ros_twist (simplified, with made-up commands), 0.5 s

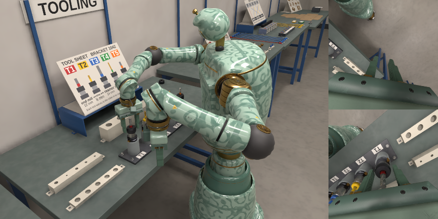R 491 110 966, 1 -1 -100, 86 51 1, 52. L 368 457 1064, 0 0 -100, 0 100 0, 30. Base. Camera 367 1116 1602, -2 -88 -48, -100 5 -4

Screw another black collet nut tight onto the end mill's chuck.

right_twist: {linear: {x: -0.001, y: -0.002, z: 0.001}, angular: {x: -0.02, y: 0.02, z: 1.99}}
right_gripper: {position: 0.052}
left_twist: {linear: {x: 0.000, y: 0.000, z: 0.000}, angular: {x: 0.00, y: 0.00, z: 0.00}}
left_gripper: {position: 0.030}
cmd_vel: {linear: {x: 0.000, y: 0.000}, angular: {z: 0.000}}
